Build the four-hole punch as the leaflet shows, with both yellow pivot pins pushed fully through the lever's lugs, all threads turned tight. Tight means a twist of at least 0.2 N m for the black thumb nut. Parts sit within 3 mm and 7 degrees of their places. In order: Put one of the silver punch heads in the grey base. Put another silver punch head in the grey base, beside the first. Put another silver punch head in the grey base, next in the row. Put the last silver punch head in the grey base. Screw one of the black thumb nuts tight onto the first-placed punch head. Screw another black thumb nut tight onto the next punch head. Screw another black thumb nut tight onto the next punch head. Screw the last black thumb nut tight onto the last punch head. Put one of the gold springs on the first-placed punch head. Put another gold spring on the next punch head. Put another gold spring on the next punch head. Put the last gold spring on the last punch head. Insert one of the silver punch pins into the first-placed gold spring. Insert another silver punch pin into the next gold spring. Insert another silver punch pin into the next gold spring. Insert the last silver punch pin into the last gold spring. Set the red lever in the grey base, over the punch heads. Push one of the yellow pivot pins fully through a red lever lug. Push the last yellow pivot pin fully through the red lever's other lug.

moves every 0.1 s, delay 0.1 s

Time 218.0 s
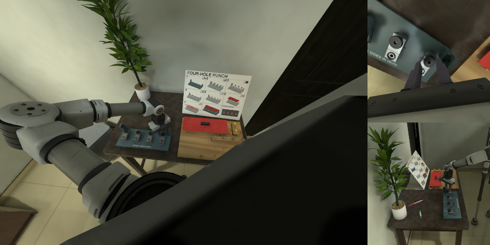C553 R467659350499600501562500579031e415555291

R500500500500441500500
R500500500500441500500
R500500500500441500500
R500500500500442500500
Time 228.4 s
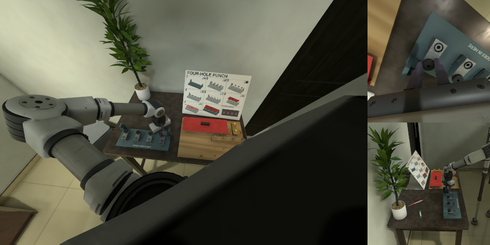C553 R467663351499600501405500467025e417554294

R500499498500564500500
R500499498500564500500
R500499498500563500500
R499500498499563500500
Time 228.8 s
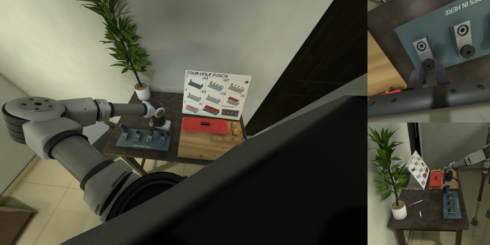C553 R467663351500600501410499543025e417555293

R499500499499564501500
R499499499500564501500
R499499499500563500500
R499499499500563500500
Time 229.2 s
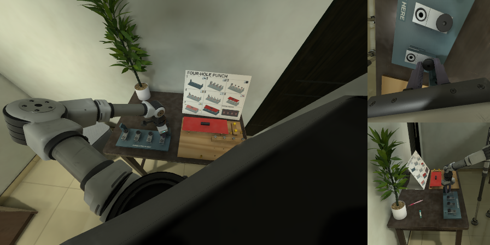C553 R467663351500600501477499597025e416555293

R499499499500564501500
R499499499500564501500
R499499500500564501500
R499499500500563500500
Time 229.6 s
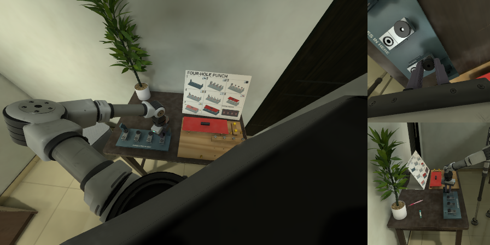C553 R467663350500600501570500571025e416556293

R499499500500563500500
R499499500500564500500
R499499500500564500500
R499499500500557500500
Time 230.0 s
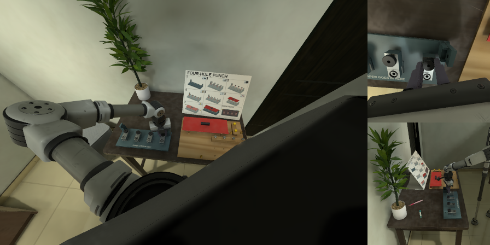C553 R467663350500600501600500491025e416556293

R499499500500547500500
R500499500500530500500
R500499500500513500500
hold
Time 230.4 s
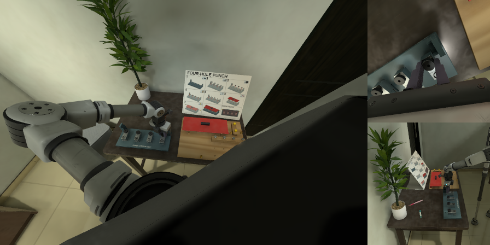C553 R467663350500600500590501457025e416557293

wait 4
R500498500
hold
hold
R500498500500500500510
R500498500500500500506
hold
hold
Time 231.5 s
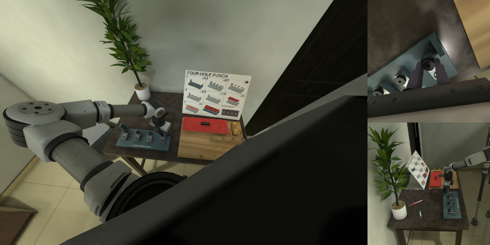C553 R467662350500600501590501457035e416556292

R500498500500495500500
R500491500500480500500
R500487500500464500500e502488498
R500490500500452500500
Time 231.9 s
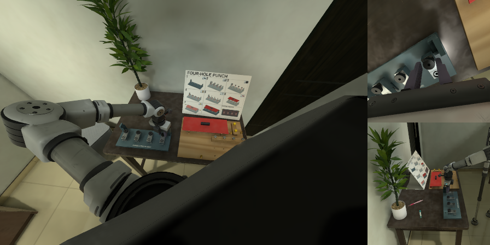C553 R467660350500600501596501474031e416554292

R501497500500445500500
R501500499500442500500
R500500499500442500500
R499500500500442500500
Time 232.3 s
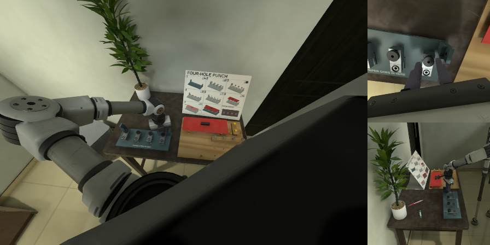C553 R467659350499600501583500556031e417552292

R500500500500441500500
R500500500500441500500
R500500500500441500500
R500500500500441500500
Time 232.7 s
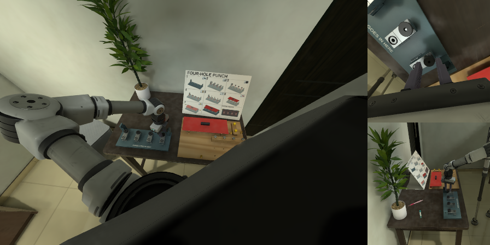C553 R467659350499600501514499599031e417551292

R500500500500441500500e496509497
R500500500500442500500
R500501500500442500500
R500500501501441500500
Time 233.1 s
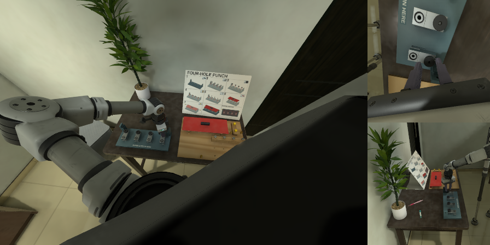C553 R467658350499600500437499578031e416553292

R500500500501441500500
R500500500500441500500
R500500500500442500500
R500500500500442500500
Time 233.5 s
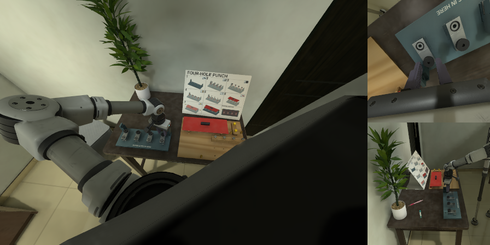C553 R467658350499600501401499517031e417551292

R500500500500441500500
R500500500500441500500
R500500500500441500500
R500500499500442500500
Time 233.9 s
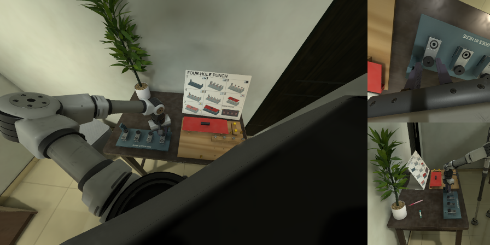C553 R467658351499600501421500439031e418550293

R500500500500442500500e499500499
R500500500500442500500e493512495
R500503500500444500500
R500510500500451500500
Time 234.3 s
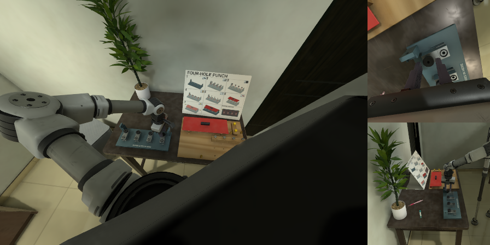C553 R467659350500600501499501400031e416553292

R500513501500463500486
R501509500500480500500
R500503500500493500500
hold
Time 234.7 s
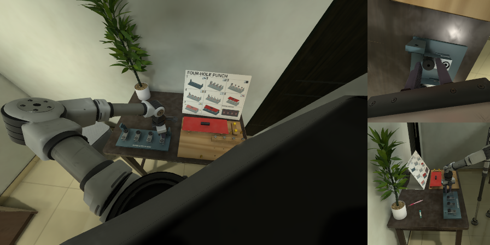C553 R467662350500600501533501406031e417555293

hold
hold
R500500499500506500500
R500500499500521500500
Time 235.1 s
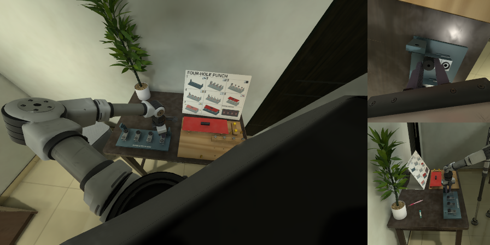C553 R467662351500600501533501406025e417555293

R500500499500538500500
R500500499500552500490
R500500499500560500500
R500500499500564500500
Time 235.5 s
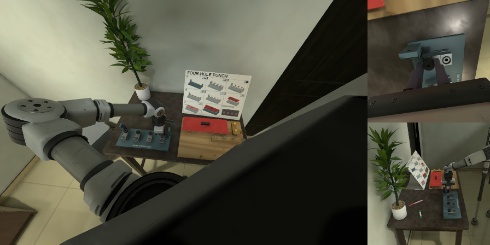C553 R467662351500600501477501403025e416555293

R500500499500565500500
R500500499500564500500
R500500499500564500500
R500500499500564500500
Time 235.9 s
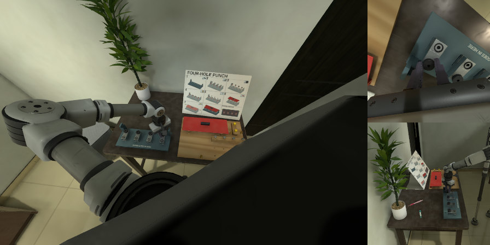C553 R467662351500600501406500467025e416556293

R500500499500565500500
R500500499500564500500
R500500499500564500500
R500500499500564500500
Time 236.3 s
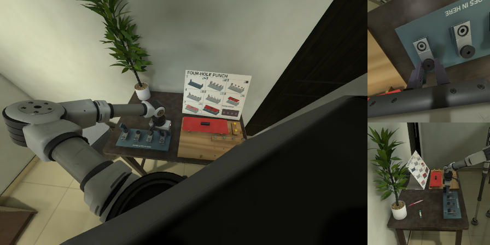C553 R467662351500600501410499543025e416556293

R500500499500565500500
R499500499500564500500
R499500499500564500500
R499500499500564500500
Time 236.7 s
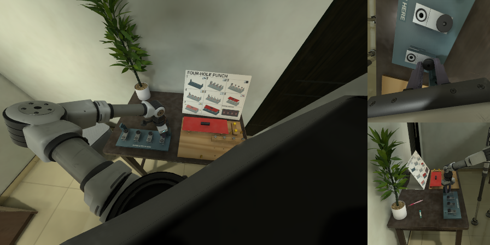C553 R467662350500600501488499599025e416557292

R499500499500564500500
R499500499500564500500
R499500500500564500500
R499500500500564500500
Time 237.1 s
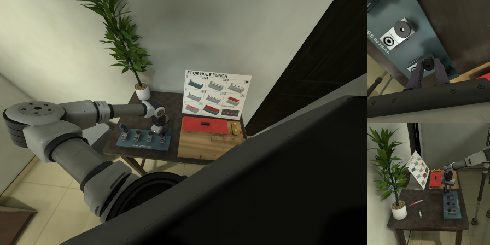C553 R467663350500600501570500572025e416557292

R500500500500564500500
R500500500500564500500
R500500500500560500500
R500500500500553500500
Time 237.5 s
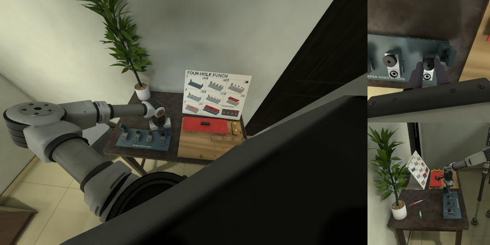C553 R467663350499600501600501492025e416557292

R500500500500540500500
R500500500500521500500
R500500500500507500500
hold
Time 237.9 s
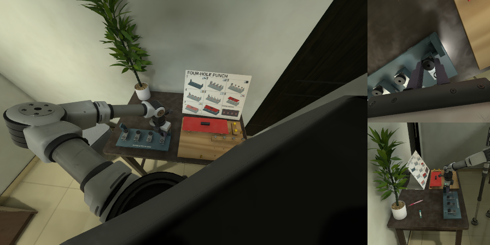C553 R467663350499600501590501457025e416557292

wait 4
R500501500
hold
hold
R500501500500500500510
R500501500500500500506
hold
